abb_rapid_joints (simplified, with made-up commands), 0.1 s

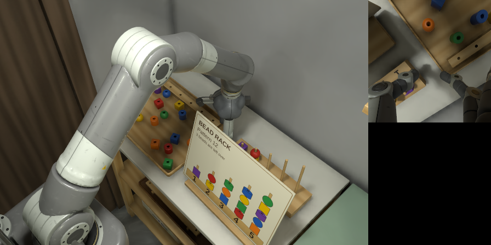R joints 4 41 3 92 -10 55 -64, 653 7 92, -2 9 -100, 72 70 5, 43, tips 0 -34 175, 30 123 159, 0 33 178, -30 124 157. Torso joints 721. Base. Camera -20 -485 1116, 45 45 -77, 67 -74 -5
MoveAbsJ [4.0,41.4,2.9,92.3,-10.1,55.4,-64.0], v10, fine, tool0;
g_MoveTo 43.4;
Set_thumb [0.0,-34.2,175.4];
Set_index [30.3,122.8,158.7];
Set_middle [0.0,32.6,178.0];
Set_ring [-30.3,124.4,157.3];
Set_torso [721.3];
Set_base [0.0,0.0,0.0];

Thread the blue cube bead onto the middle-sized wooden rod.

MoveAbsJ [2.5,40.6,6.3,95.0,-13.5,53.2,-71.6], v300, fine, tool0;
g_MoveTo 43.7;
Set_thumb [0.0,-34.3,175.3];
Set_index [30.3,124.6,157.0];
Set_middle [0.0,31.9,177.8];
Set_ring [-30.3,125.2,157.0];
Set_base [0.1,0.0,0.0];
